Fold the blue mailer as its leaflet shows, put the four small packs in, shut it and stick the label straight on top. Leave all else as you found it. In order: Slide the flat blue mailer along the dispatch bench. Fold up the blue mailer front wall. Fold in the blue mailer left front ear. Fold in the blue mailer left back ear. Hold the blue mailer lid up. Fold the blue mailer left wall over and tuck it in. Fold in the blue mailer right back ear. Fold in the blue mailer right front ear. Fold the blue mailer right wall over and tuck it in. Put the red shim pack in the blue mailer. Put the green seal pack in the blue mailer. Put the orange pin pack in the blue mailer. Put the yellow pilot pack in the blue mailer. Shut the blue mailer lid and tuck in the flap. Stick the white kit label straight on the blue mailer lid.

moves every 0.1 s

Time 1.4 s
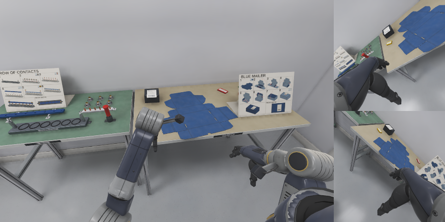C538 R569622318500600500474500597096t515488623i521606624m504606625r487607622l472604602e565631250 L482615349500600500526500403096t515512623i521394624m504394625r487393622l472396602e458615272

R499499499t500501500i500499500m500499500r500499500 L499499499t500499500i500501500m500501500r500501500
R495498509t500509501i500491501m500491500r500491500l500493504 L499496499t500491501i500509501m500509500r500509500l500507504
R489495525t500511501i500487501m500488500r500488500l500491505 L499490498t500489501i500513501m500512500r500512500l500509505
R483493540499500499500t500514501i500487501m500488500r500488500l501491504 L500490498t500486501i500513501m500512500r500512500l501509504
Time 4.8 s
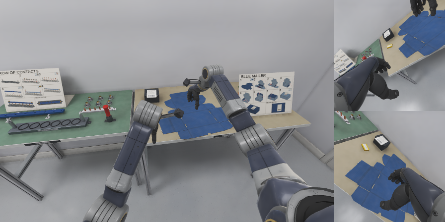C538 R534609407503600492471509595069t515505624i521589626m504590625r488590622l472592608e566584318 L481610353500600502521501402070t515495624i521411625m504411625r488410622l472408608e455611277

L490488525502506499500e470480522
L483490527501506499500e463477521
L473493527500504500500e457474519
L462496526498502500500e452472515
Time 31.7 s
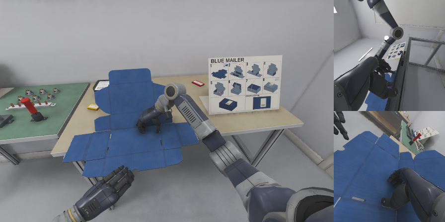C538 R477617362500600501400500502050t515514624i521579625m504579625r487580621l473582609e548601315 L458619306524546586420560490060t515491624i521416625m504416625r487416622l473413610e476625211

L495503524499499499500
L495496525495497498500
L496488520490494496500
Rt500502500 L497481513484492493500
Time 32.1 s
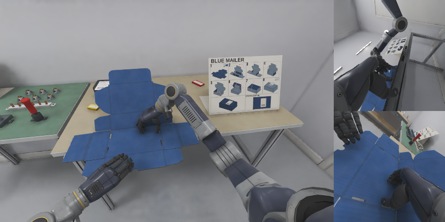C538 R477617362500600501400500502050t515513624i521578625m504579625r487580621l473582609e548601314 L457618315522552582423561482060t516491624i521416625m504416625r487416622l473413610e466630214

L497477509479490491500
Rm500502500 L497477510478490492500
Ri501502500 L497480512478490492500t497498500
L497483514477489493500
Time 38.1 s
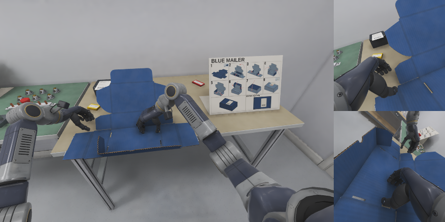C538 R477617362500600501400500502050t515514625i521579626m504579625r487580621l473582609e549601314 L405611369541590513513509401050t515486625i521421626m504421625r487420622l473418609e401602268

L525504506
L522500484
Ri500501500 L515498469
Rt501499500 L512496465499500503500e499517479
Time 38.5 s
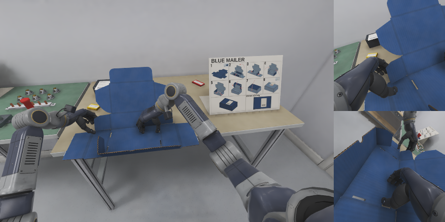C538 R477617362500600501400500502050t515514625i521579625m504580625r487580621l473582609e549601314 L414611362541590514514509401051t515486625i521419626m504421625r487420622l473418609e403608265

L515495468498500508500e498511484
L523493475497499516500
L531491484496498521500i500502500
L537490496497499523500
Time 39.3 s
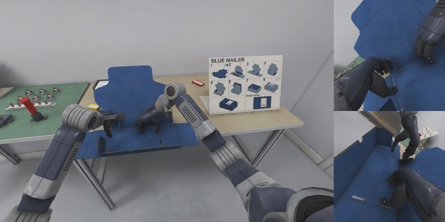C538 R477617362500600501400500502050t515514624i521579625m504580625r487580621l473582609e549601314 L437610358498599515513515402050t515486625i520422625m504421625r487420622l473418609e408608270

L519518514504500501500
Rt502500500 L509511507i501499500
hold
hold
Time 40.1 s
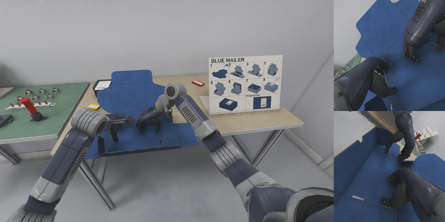C538 R477617362500600501400500502050t515514624i521580625m504580625r487580621l473582609e549601314 L444610350499600508514508401051t515486625i521420625m504421625r487420622l473418609e410609270

R502505499 L508493470489500499500
R502497499 L504497484494500499500i500501500
R503486497499503499500 L502499497498505499500
R506469494499511500500t499500500m500499500 L502499505499516500500
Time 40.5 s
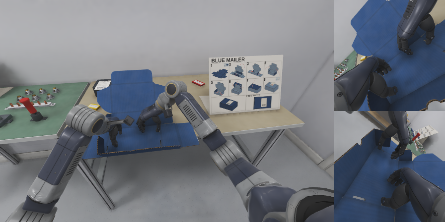C538 R478613361501600500400501506051t516514624i521580626m504580626r487580621l473582609e549600314 L446609345500600500507500400050t515486625i521421625m504421625r487420622l473418609e410608270

R514460493498519502500i500499500m500499499 L503498507499525500500
R525463495493524507500 L503498508500529500500
R533471499489526512500 L503499510501531500500
R538477502486525516500 L503500509501532500500
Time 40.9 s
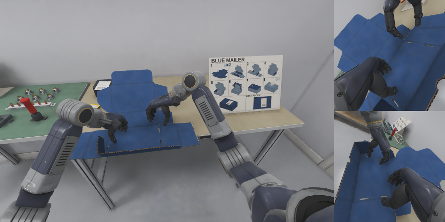C538 R487599360489599492407493537050t515514624i521579626m504579625r487580621l473582609e555601313 L447609349500600500469500405050t515486625i521421625m504421625r487420622l473418609e407605271

R539480504485522518500 L502502506500531500500
R539483506485521519500 L500504503500531500500e494489505
R537486507485521519500 L499505500500531500500
R534489509485520519500e512512486 L498506499500530500500
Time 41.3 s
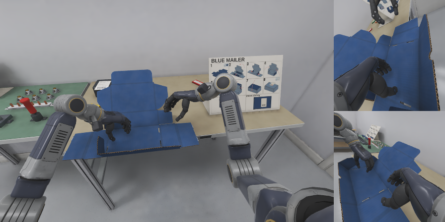C538 R504590362452585478433481571050t515514624i521579626m504579625r487580621l473582609e561608306 L447611350499600500425499434050t515486625i521421625m504421625r487420622l473418609e405601274

R530493512484520519500 L499508498500526500500
R524497515484521519500 L499511498500517501500
R517501518484521518500 L499513498500509501500
R511506521484520518500 L500515498500504500500
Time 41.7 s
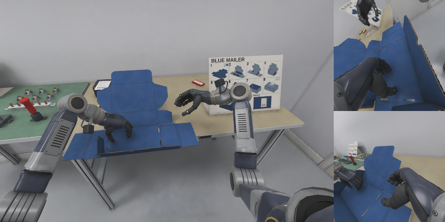C538 R513589370424562480464486592050t515514624i521579626m504579625r487580621l473582609e563613300 L446616350499600500411499453050t515486625i521421625m504421625r487420622l473418609e405599275

R506510524484520519500 L500513499
R501513525483520519500 L499507499m500499500
R498515526483519519500 Li500499500
R497516527484519519500
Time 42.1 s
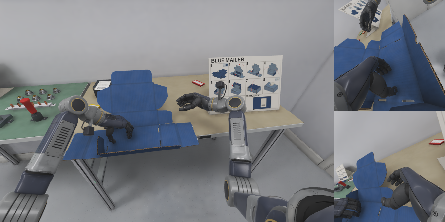C538 R513593383406532493495505600050t515514624i521579626m504579625r487580621l473582609e558619295 L446617351499600500411500454050t515486625i521421625m504421625r487420622l473418609e406600275

R497515526484519519500 Lt500499499
R497514524485519517500 L499507499
R497511519488515513500 Li499499501m500499501
R499505509494508507500 Lt501499500i499498501m500498501
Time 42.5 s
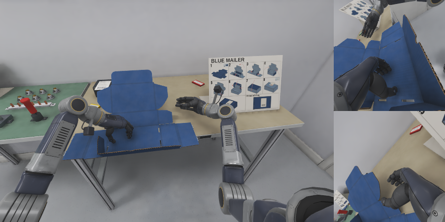C538 R512598393401510512514527595050t515514624i521579626m504579625r487580621l473582609e553622291 L447617351500600500411500454050t515486624i521421625m504421625r487420622l473418609e406600275

hold
R500499500500500500500 Lt500500501
R499500500
hold
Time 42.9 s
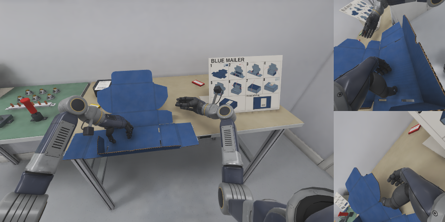C538 R512598393401510513515527595050t515514624i521579626m504579625r487580621l473582609e552623291 L446617351500600500411500454049t515485624i521421625m504421625r487420622l473418609e406600275

R494500501t500505500i500495500m500495500r500495501l500494500
R480502505499500499500
R468504509i500495500m500495500l500494500
R463504511499500499500t500504500i500494500m500495500r500495500l500495500 Li500497501
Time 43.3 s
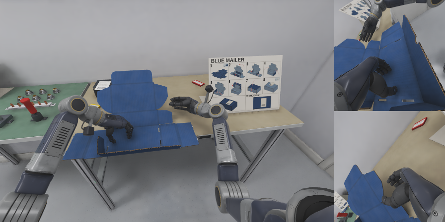C538 R502599396401511512515528595040t516519624i521574626m504574625r488575622l473575609e550622293 L446617351500600500411500454049t515485625i521421625m504421625r487420622l473418609e406600275

R464503509498500500500t499504500i500494500m500495500r500494500l500494500 Lm500498501
R465499503499499500500i500494500m500495500r500494500l500495500
R471494495502497500500t500504500i500494500m500495500r500494500l500495500 Li499497500
R482489485507494502500t500504500i500494500m500495500r500494500l500495500 Lt500501500
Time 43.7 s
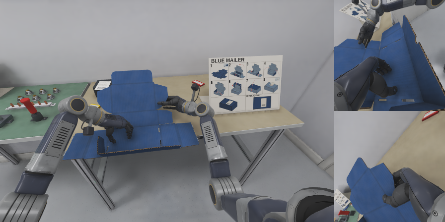C538 R489598396401510509511527596029t515523624i521567626m504568625r488568622l473569609e546620295 L447617351500600500411500454049t515485625i521421626m504420626r487420622l473418609e406600275

R492485478513490504500t500504500i500494500m500495500r500494500l500495500 Li499496500
R496485475517488504500t500504500i500500499m500495500r500494500l500495500
R497488476519489503500t500505500i500501500m500495500r500494500l500495500 Lm500498500
R497493478520491502500t500505500i500502500m500495500r500494500l500495500 Li500496500
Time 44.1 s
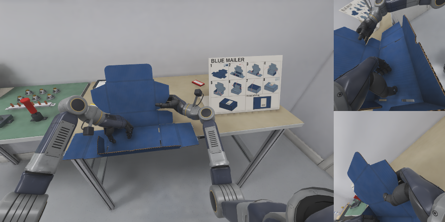C538 R486592385400505495495501600020t515528624i521566626m504561625r487561622l473563609e546623291 L446617351500600501411500454050t515485625i521421626m504420625r487420622l473418609e406600275

R497496480520492501500t500505500m500495500r500494500l500495500 Lt500502500
R497497480520492500500t500505500m500495500r500494500l500495500
R497498483517493500500t500505500m500499500r500494499l500495500
R498499491509496501500t500505500m500501500r500495499l500495500 Lm499499501
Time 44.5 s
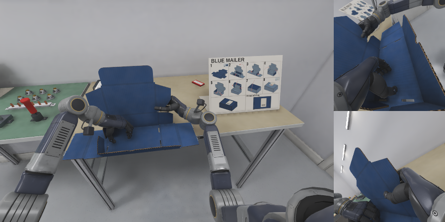C538 R485591377401507486485475596013t515534624i521566626m504558626r487553622l473557609e545625288 L446617351500600500411500454050t515485624i521421625m504420625r487420622l473418609e406600275

Rt500505500l500496500
Rt500505500l500497500
Rt500505500r500501500 Lm500500501
Rt500505500r500501500
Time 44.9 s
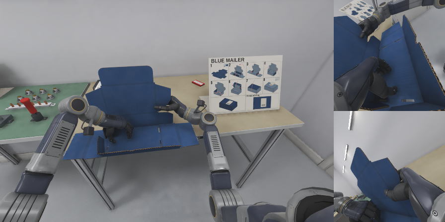C538 R485591377401507486484474595008t515540625i521566626m504559626r487552621l473553609e545625288 L446617351500600501411500454050t515485624i521421625m504420625r487420622l473418609e406600275

Rt500502499i500497499m500498499r500504500l500505500
Rt501510496i500492498m500495498r500503500l500504500 Lt500502500m499500500
Rt502520491i500487496m500493497r500502500l500504500
Rt503528485i499483494m501491496r501497499
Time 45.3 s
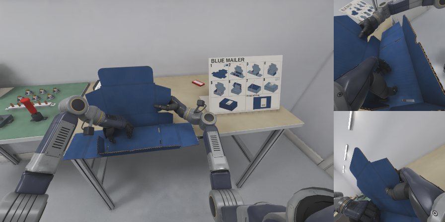C538 R485591377401507486484475595000t516546622i521562625m504556624r487555621l473557609e545625288 L447617351500600501411500454050t515486624i521421625m504421625r487420622l473418609e406600275

Rt502517492i499489497m500495498r501497499
Rt501516492i499489496m500494498
Rt501517492i500487496 Li501496500
Rt501518491m501493497 Lm500499501
Rt502519491r500499500l500499500
Rt502520490i499486495 Lt499503500m501500501
R501499499501500500500
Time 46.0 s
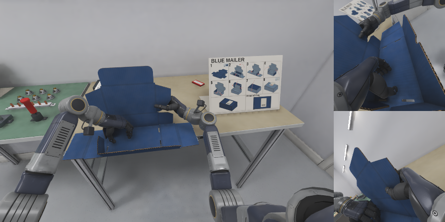C538 R485591377401507486484475595000t516547622i521562625m504556625r488552621l473557609e545625288 L447617351500600501411500454050t515486624i521420625m504421625r487420622l473418609e406600275

Rt501521489m500493497
Ri500485495 Li500498501
R500500500t502522488i500485494m500492496 Li499498501
R501502498t502523488 Lm500499501
R501504496i499484494 Lt499501500
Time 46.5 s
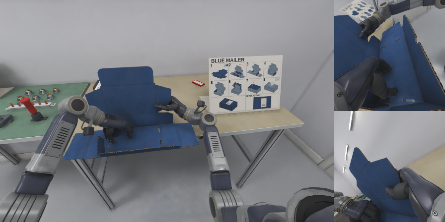C538 R485591376401506486485474595000t516547622i521561625m504556625r488552621l473557609e545625287 L447617351500600501411501454053t515488624i521420626m504421626r487420622l473418609e406600275

R501506495 Lt499500500i499499500
R501507496 L500502499
L500484499t500499500
Rt500522488i500484494m501490496r500498499 L499463499499499501500
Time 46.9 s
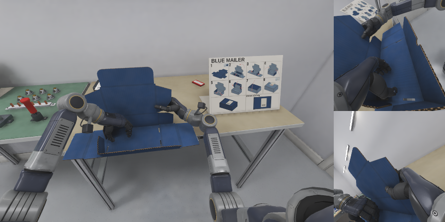C538 R486592375401506486485473595000t518548622i520562625m504557625r488553621l473557609e545626285 L446612350499600500411499454053t514487624i521419626m504420626r487420622l473418609e406599276

L496447495500496501500t501498500i500501499m500501499
L490444490500492500500i500502500e488474507
Rt498521488r500498499e504500500 L476453485501486498500
L462468480503482496500
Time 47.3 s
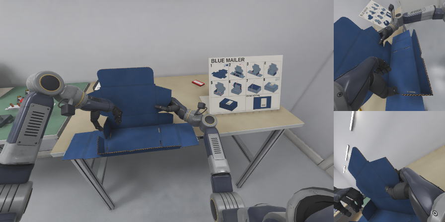C538 R486592375401506486485473595000t518548622i521562625m504557625r488552621l473557609e545626285 L438591346501600501420502440050t515486624i521421626m504421625r487420622l473418609e400590278

L451485477506478494500
L447499477507477492500
Rt497521489m501490495 L447512476507477493500
L451521476507478495500
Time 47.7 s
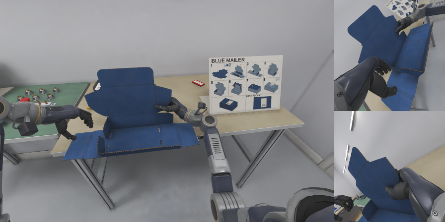C538 R486592375401506486485473595000t518548622i521561625m504556625r488552621l473557609e546626286 L416592336509599514446517417050t515486624i521421626m504421625r487420622l473418609e394601261

L455529477507481496500
L458535478507486497500
Rt496521489 L460537476507494496500e517530460
L461537474507503495500
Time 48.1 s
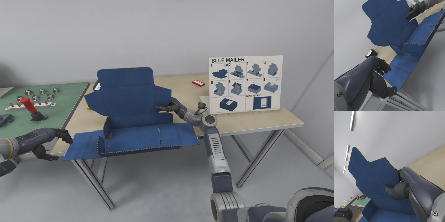C538 R486592375401506486485473595000t518548622i521561625m505556625r488552621l473557609e546626286 L399605327512596526462528412050t515486624i521421626m504421625r487420622l473418609e400617242

L462538473507514495500
L464539472507523494500
Rt495521489 L467538473507527494500
L469535475507527495500
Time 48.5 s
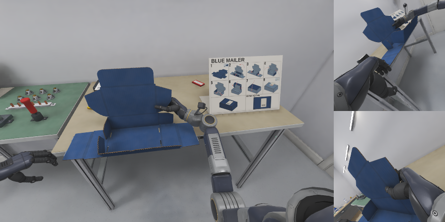C538 R486592375401506486485473595000t518548622i521561625m505556625r488552621l473557609e546626286 L382624314532590530439543434050t515486624i521421626m504421625r487420622l473418609e399619236

L473530478507524496500
L478525482506519497500
L488515489503511499500
Rt494520489r501497499
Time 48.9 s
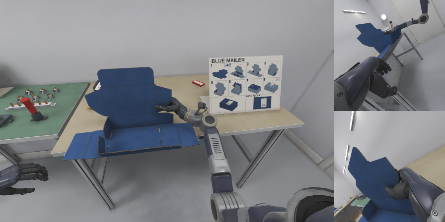C538 R486592375401506486485473595000t518548622i521561625m504556625r488552621l473557609e546626286 L375633308542586528428551453050t515486624i521421626m504421625r487420622l473418609e391611239

hold
hold
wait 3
L502499500
Rt493520489r500498499
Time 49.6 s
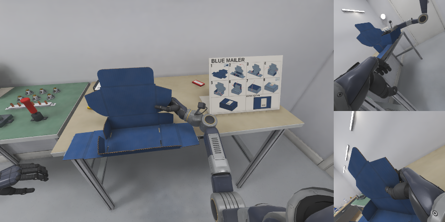C538 R486592375401506486485473595000t518548622i521561625m505556625r488552621l473557609e546626286 L375633308542587528427550453050t515486624i521421626m504421625r487420622l473418609e391611239

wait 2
Lt500502500i501497499m500499500
Lt500513501i501484498m500491500r500496500l500499500
Lt500531496i500471494m500474496r500486499l499491498
Lt500543487i500461488m500463491r500465492l498477491
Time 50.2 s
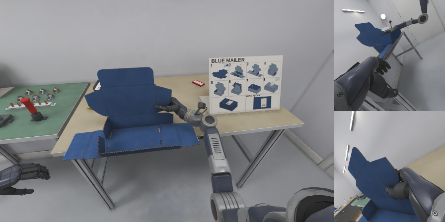C538 R486592375401506486485473595000t517548622i521561625m504556625r488552621l473557609e546626286 L375633308542587528427550453075t515498625i521406624m504411625r487416622l472416609e391611239

Rt492519489 Lt500537482i500466484m500460484r500457485l498467484
Lt499522486r500467486l498468479
Lt500509491i500489492m500485491l500482486
Lr500492495l500493492
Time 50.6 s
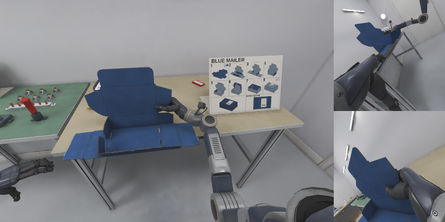C538 R486592375401506486485473595000t517548622i521561625m504556625r488552621l473557609e546626286 L375633308542587528427550453096t514535608i521373608m504372609r487373608l470380589e391611239

Lr500496497l499496495
R500506499 L503507502l499496495
R500508499 L508521505l499496496
R500509499 L512527507l499497496
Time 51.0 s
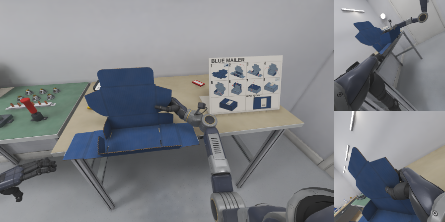C538 R486592375401506486485473595000t517548622i521561625m504556625r488552621l473557609e546626286 L375635309542587528427550453096t515536606i521370607m504370608r487369605l470377586e392612239

L514521508500500500500
Rt491519489m500489494 L515511509
L516503510
L517499510
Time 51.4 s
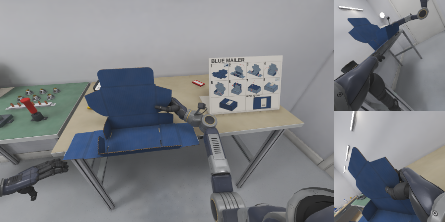C538 R486592375401506486485472595000t517548622i521561625m504556625r488552621l473557609e546626286 L381643313542587527427550453096t515536606i521370607m504370608r487369605l469375583e396615240

L517498510
L513498508
hold
hold
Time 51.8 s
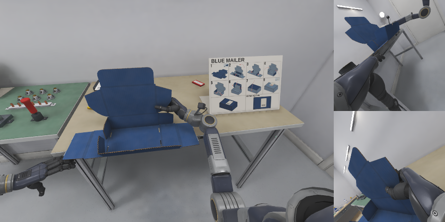C538 R486592375401506486485472595000t517548622i521561625m504556625r488552621l473557609e546626286 L387643316542587527427550453096t515536606i521370607m504370608r487369605l469375583e398617241

hold
L500486500e495497498
L500473499500499500500
L503467496499494499500
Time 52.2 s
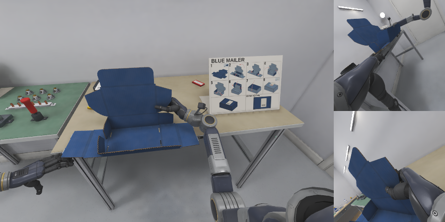C538 R486592375401506486485472595000t517548622i521561625m504556625r488552621l473557609e546626286 L387639316542587528427550453096t515536606i521370607m504370608r487369605l469375583e397616240

L508468495498488497500
L511471503498484496500
L512474513498483496500
L516473520497482495500m500499499
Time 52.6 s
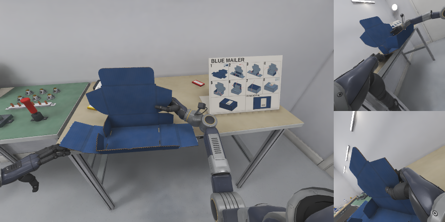C538 R486592375401506486485472595000t517547622i521561625m504556625r488552621l473557609e546626286 L390624318539586534442551436096t515536606i521370607m504370609r487369605l469375583e403621237

L521471523497481495500
L527471524498481496500
L531472525498481496500
L533476526498481496500
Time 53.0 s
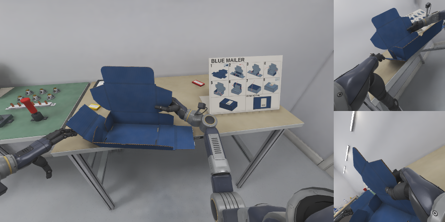C538 R486592376401506486485472595000t517547622i521561625m503556624r488552620l473557609e546626286 L399613327535585540464551422096t515536606i520372608m504370608r487369605l469375583e409625238

L534479525498482496500
L535483515497483496500
L535487503498484496500
L535490499498486497500e515507495
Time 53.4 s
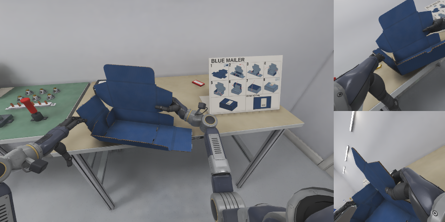C538 R486592376401506487486472595000t517546623i521561625m503557624r488551620l473557609e546626286 L413604336528584546491550414096t515536606i521370607m501370608r487369605l469375583e417628238

L534492499498489498500
R496509497498498498500 L531495500498492499500m505500501
Rt491521489i500486495r500496498 L528498501498494499500m508500501
Rt503525486m501491497r500498499 L524499501m510500501
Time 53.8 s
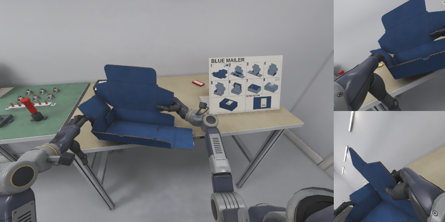C538 R488592376401506488487473595000t516546623i521560624m503557624r488552621l473557609e546626286 L425601335522584550513548413096t515536606i521370607m497369607r485369605l469375583e422630237

L519500501m511500501
L513501501m512500501
Rt498523487i498484494m501493497
hold
